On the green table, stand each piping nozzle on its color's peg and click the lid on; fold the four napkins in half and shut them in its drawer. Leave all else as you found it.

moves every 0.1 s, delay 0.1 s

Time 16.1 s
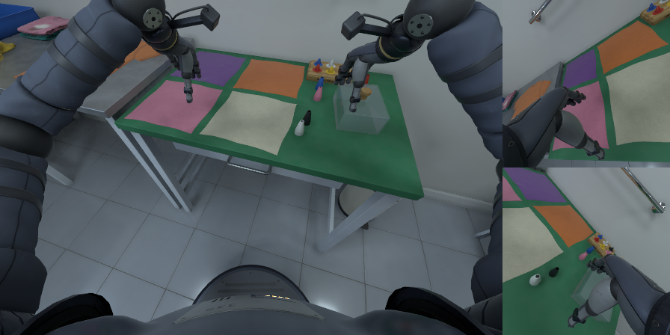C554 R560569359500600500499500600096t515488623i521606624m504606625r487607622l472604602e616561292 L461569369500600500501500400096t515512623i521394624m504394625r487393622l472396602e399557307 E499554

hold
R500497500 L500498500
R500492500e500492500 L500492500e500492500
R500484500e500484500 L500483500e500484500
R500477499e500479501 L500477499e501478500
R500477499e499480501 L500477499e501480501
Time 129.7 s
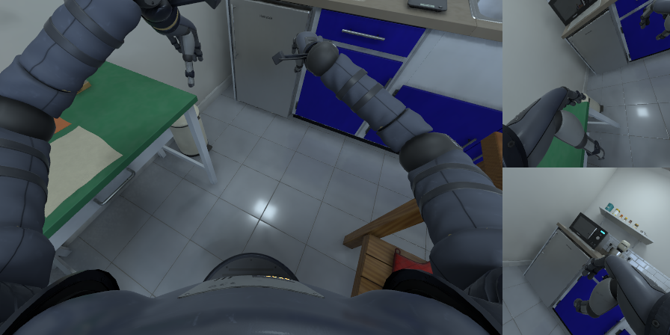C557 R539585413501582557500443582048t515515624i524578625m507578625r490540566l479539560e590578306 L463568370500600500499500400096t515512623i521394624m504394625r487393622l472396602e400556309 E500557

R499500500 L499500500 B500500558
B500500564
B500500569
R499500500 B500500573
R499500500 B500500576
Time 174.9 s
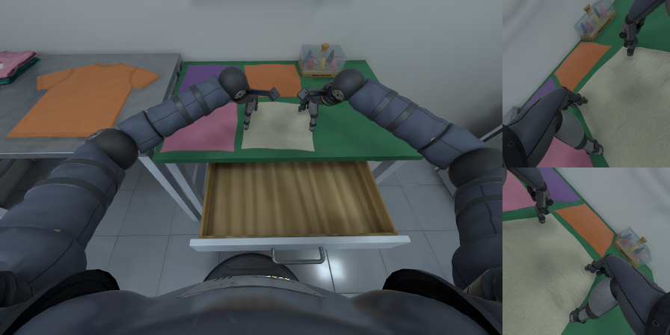C557 R550618378500600501481499598088t515494624i521596627m504599626r488599621l472599605e609576294 L500618380500600501472501404088t515507625i521405627m504401626r488401621l472403606e425581313 E500557

R499503499501500500500 L501502500i500496498
R499503500501501500500 L501502499501499500500i500496498
R499502500 L501502499i500496498
R499502499 L500502500i500495498
R499502499 L500502500500499500500i500495498
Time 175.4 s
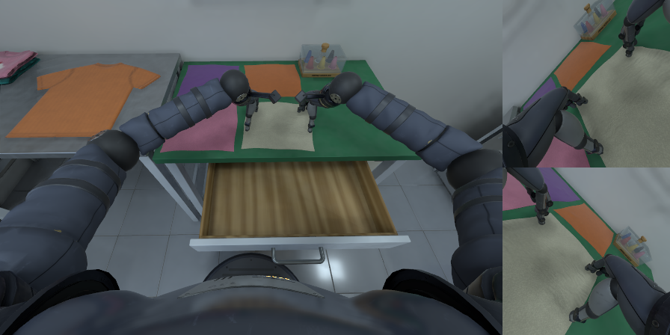C557 R549619378500600502482498598088t515495624i521597627m504599625r488599621l472599605e609577294 L500619380500600502473502404087t515506625i521406627m504401626r488400621l472402606e426582313 E500557

R499503500 L501503499
R499503500 L501503499i500496498
R500503500 L500503500i500496498
R500502500
R500502500 L500502500
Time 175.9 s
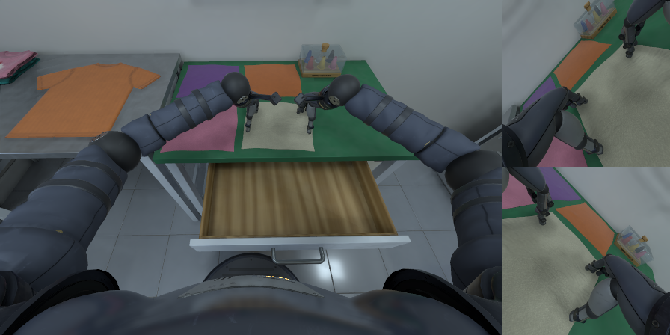C557 R549621378500600502482498598088t515495624i521597627m504599625r488599621l472599605e608578294 L501621380500600502474502404087t515506625i520405627m504401626r488400621l472402606e426582312 E500557

R500502499 L500503500i501496498
R500502499 L500503500i501496498
R500502500 L500502500i500496498
R500502500 Li500496498
R500502500 L500501500i500496498
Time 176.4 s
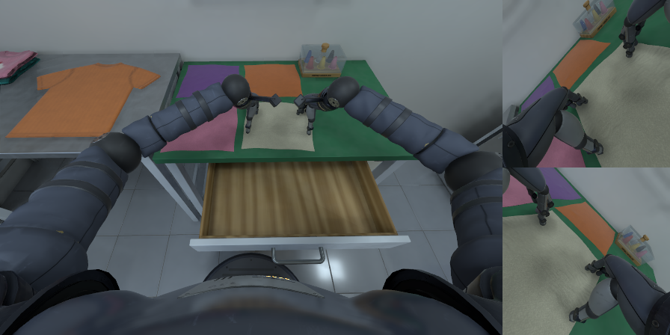C557 R549622378500600502482498598088t515495624i521597627m504599625r488599621l472599605e608578294 L501622380500600502474502404087t515506625i521405627m504401626r488400621l472402606e426583312 E500557

L500501500i500495498
R500501500 L500502500i500495498
R500501500
R500501500
hold
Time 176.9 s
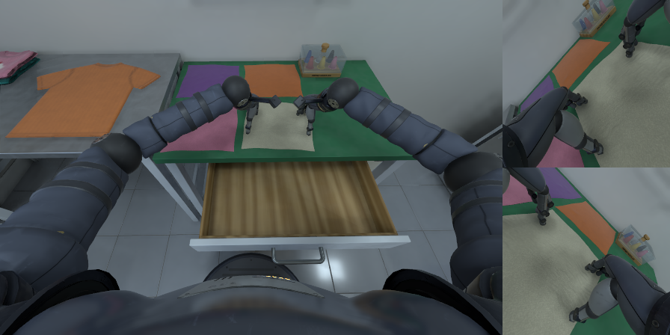C557 R549623378500600502482498598088t515495624i521597627m504599625r488599621l472599605e608578294 L501623380500600502474502404087t515506625i520405627m504401626r488400621l472402606e426583312 E500557

hold
L499500500
R500501500 L499501500
R500502500 L500502500
R500502500 L500503500
R500502500500501500500 L500504499
R500503500 Lt500499500i501492498r500503500l500501500
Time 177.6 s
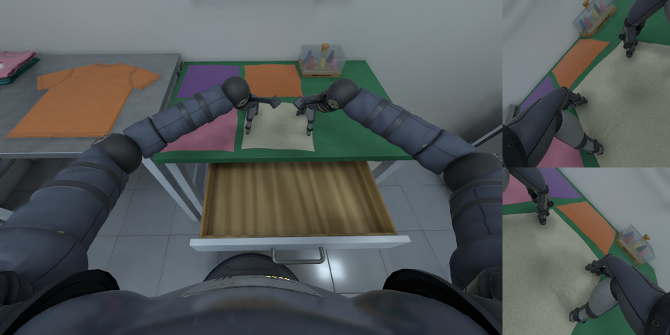C557 R549623378500600502482498598088t515495624i521597627m504599625r488599621l472599605e608579294 L501623381500600502474502404087t515506625i520405627m504401626r488400621l472402606e426584312 E500557

L500504500t500493501i501495499m500502500r500504500
R500503500 Lt501487502i501500500m500504500
Lt501484502i500505501m500504500l499499499
L500504501501500500500t501486502i500504501
R500504500 Lt501489501i500501500r500501500l499498499
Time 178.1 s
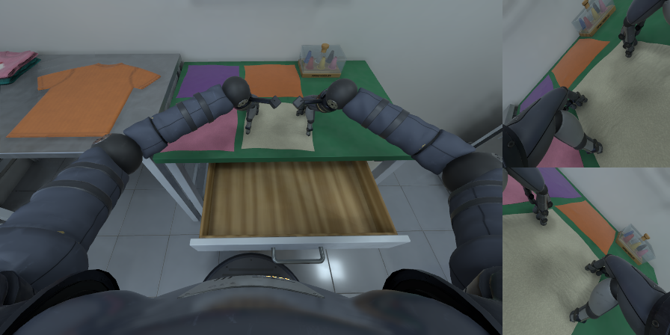C557 R549623378500600502483498599088t514495624i521597627m504599625r488599621l472599605e608579294 L501623380500600502474502404084t514503625i521403627m504404625r488404621l473406607e426584312 E500557

Lt501493501i500498500r500502500
Rt501499501 L499504501t501495500i500497499m500499500
Rt502499501 Lt501497500l499497499
Lt501498500i500498499
Rt501499500i500502499 Lr500501500l500498499
Ri500502499 L500504501
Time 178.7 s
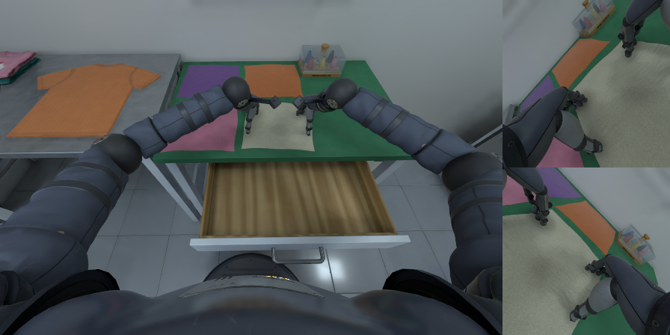C557 R549623378500600502483498599088t514495625i521597627m504599625r488599621l472599605e608579294 L501623380500600502474502404085t515503624i521401626m504405625r488406621l472406607e426584312 E500557

Rt501501500m500498500r500498500l500499501 Lm500501500
R501505500501500500500t501501499 Lt500495501i500501501
hold
Rt501506501m500498500r500498500l500498501
Rt501524502i500495501m500493500r500497500l500497501 Lt501492501i500502500m500501500
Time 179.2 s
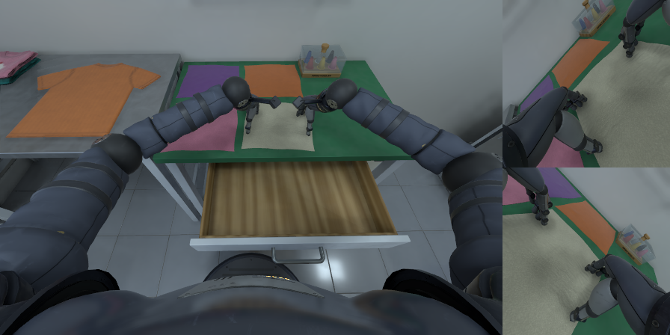C557 R549623378500600502483498599086t514495624i521595627m504597625r488597621l472598606e608579294 L501623380500600502474502404085t515503625i521401626m504405625r488406621l473405607e426584312 E500557

Rt502537500i500487501m500489499r500497500 Lt501488501i500504500m500502500
Rt502538499i500487501 Lt501483501i499506501m500504500
Rt503530497i500491499m500494499r500497500l500499501 Lt501475500i499509501m500506500r500501500
R501506502t502518496i500497497m500495500r500494500l500496502 Lt501503500i500498499m500500499r500500501
Rt501509496i500492495m500487499r500487500l500488502 Lt501505499i501496498m500498500
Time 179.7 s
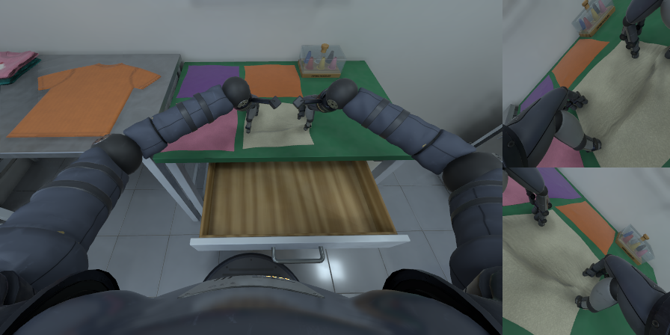C557 R549623378500600503483497599043t515526625i520581629m504586624r488594621l472595607e608579295 L501623380500600502473502404073t514497625i520408627m504409625r488407621l473405607e426584313 E500557

Rt500498499i500494497m500489500r500484500l501484502 Li501496498
Ri500491498m500488500r500483500l500483500 Li500501499
Rt499495501i500494499m500494500r500488500l500491500 Lt500495500i500502500m500504500r500505499l500504502
Rt499491502i500499500m500501501r500499501l500499501 Lt500498500i500503500m500502500r500502499l500502501
Rt499479503i500510501m500513501r500512501l500510501 Lt500492501i500504501m500502500r500505500l500505502
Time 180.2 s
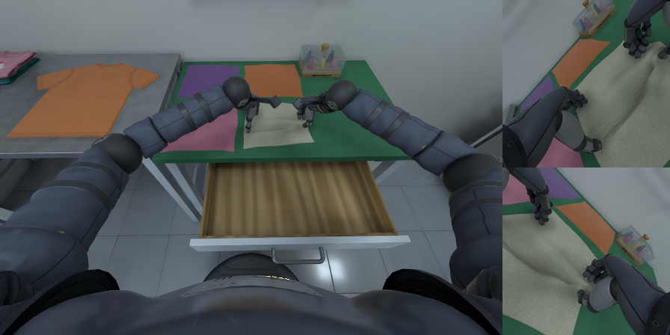C557 R549623378500600503483497599026t516532622i520575625m504571624r488572621l472574609e608579294 L501623381500600502474502404077t515499624i521407625m504408625r488408622l473406607e426583312 E500557

Rt499472503i501516501m500519501r500518500l500517499 L499505500t501483500i500509500m500503499r500504500l500504501
Rt499472501i500513500m500516500l501512498 Lt500499500i500501500m500499500r500499500l500498499
Rt499474500r500508499 L499506501
Rt500478498l500503499
R501506499t500481498i500501500r500502500l500502500 L500505501l499496499
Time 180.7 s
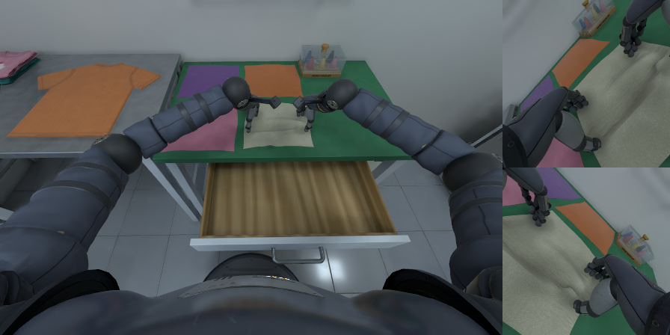C557 R549623379500600503483497599065t515510625i521590625m504590625r488589622l473590609e608579294 L501623380500600502474502404072t515498624i521411626m504410625r488410621l473411609e426584312 E500557

Rt500487498i500498500m500498500r500499500l500499500 Lt500498500i500499500r500502500l499499500
Rt500495500m500499500r500497500l500496501 Lt501490501i500503500m500502500r500505500l499503500
Rt500514501i500493500m500497500r500494500l500496501 Lt501482500i500507500m500504500l500504501
Rt501526500i500489500m500495500 Lt501476499i499511500m500506499r500504500
R501506500t502536496i500484499m500491499 Lt502473498i499511500m500507499r500503500l500502500
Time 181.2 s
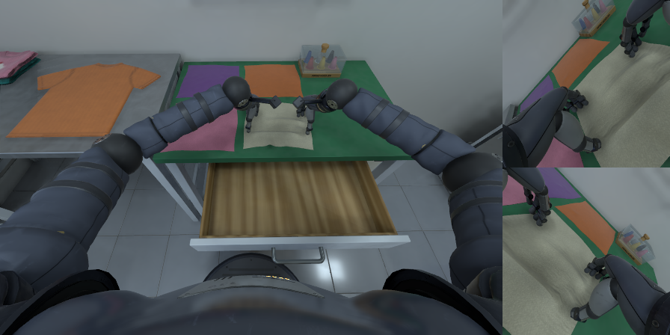C557 R549623378500600502483498599073t515500624i521587625m504589625r488588622l474585610e608579294 L501623380500600502474502404070t515497624i521413626m504411625r488413621l473412609e427584312 E500557

Rt502536495i500486499m500490499r500496500l499500499 Lt501501500i500497500m500501500r500499500l500499500
Rt500496500i500509500m500502500r500502500l499503499 Lt501510500m500498501
R500501502500500500500t500480501 L500502502500500500500t500514500
Rt500475501 Lt500513500
Rt500479499 L500502499500500500500t500512500
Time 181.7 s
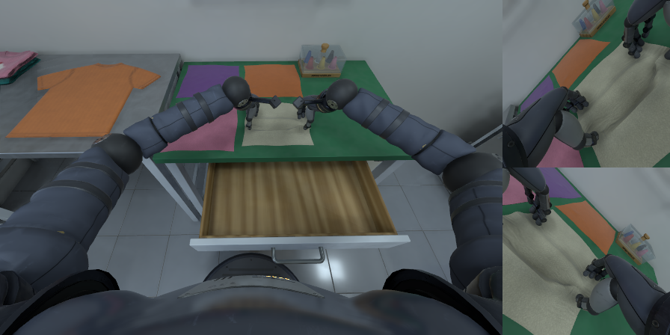C557 R549623378500600502483498599050t515519624i521583625m504584625r488586622l474582611e608579294 L501623380500600502474502404058t515487624i521414626m504414625r488413621l473411609e426583312 E500557

Rt500484499 Lt500510500
Lt500508500
Lt500505500
Rt499499500
Rt499501500 L500503499t501502500
R500503500t499503500
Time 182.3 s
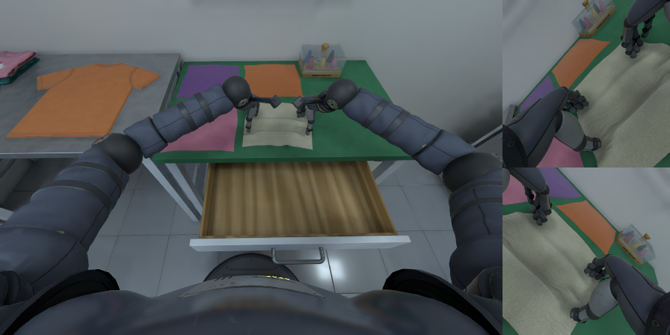C557 R549623378500600502483498599073t515499624i521587625m504586625r488587622l474582611e608579294 L501623380500600502474502404068t515497625i521414626m504413626r488413621l473411609e426583312 E500557

Rt499504500 L500504499t501501500
Rt499505500 L500505499t501500500
Rt500506500 Lt501500499
R501504501t500507500 L500506500t501499499
Rt500507500
Rt499508500 Lt501498500
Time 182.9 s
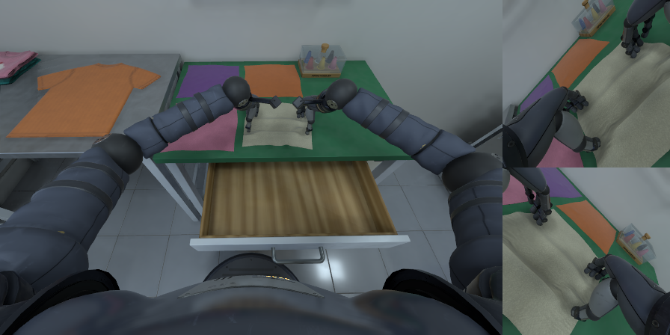C557 R549623378500600501483499599070t515502624i521587625m504587625r488587622l474583611e608579294 L501623381500600502473502404067t514496624i521414626m504413625r488413621l473411609e427584313 E500557

Rt499509500 Lt501492501i500504500m500505500r500505500l500504500
Rt499510501 L500506501
Lr500505500l500504500
Rt500511501m500499501 L500507501t501498501i500504500m500505500r500505500l500504500
Li500504500m500505500r500505500l500504500
Rt500512500 L500506501t501499500i500505500m500505500r500505500l500504500
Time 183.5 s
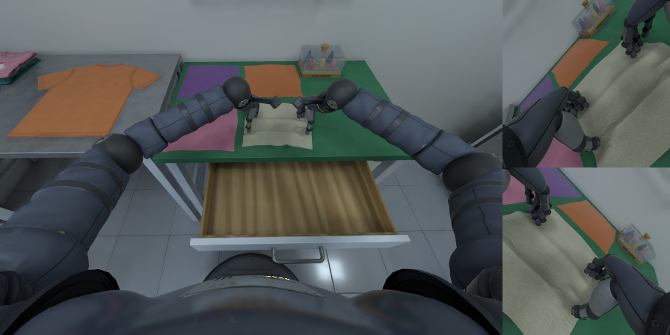C557 R549623378500600501483499599068t515503624i521587625m504587625r488587622l474583611e608579295 L501623381500600502473502404062t514495624i521418626m504417625r488419621l473417609e427584313 E500557

Lt501500500i500505500m500505500r500505500l500504500
Rt500512500 Li500506500m500505500r500505500l500504500
Rm500501499 Li500506500m500505500r500505500l500504500
Rt500511500 Li500506500m500506500r500505500l500504500
L499507500i500507500m500506500r500505500l500504500
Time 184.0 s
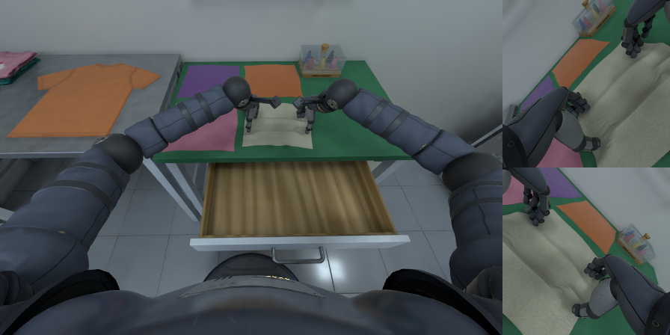C557 R549623378500600501483499599066t515506624i521587625m504586626r488587622l474583611e608579294 L501623381500600502474502404057t514496624i521424626m504424626r488427621l473423609e427584313 E500557

Rt500511500 Li500508499m500506500r500505500l500504500
Li500503499m500506500r500505500l500504500
Rt500512499 Li500502499m500506499r500505500l500504500
Lm500506500r500505500l500505500
Lr500505500l500505500
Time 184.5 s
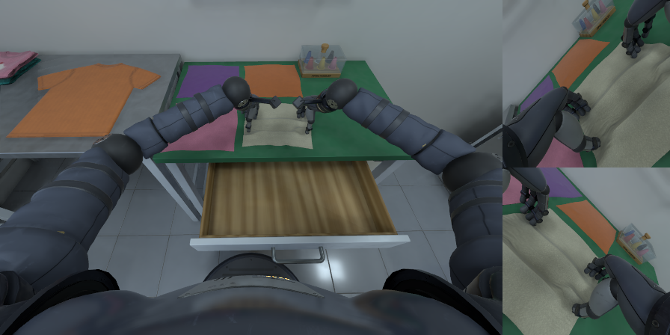C557 R549623378500600501483499599065t515507624i521587625m504587625r488587622l473583611e608579295 L501623381500600502474502404050t514496624i521429625m504432625r488436621l473430609e427584313 E500557

Rt500510500 Lm500505500r500505500l500505500
Rt500509500 Lm500506500r500505500l500506500
Lt501497500m500501499r500502500l500503500
Lt501482499i500507499m500505498r500496500l500499500
Rl500503499 Lt502465495i499515496m500509496l500498500
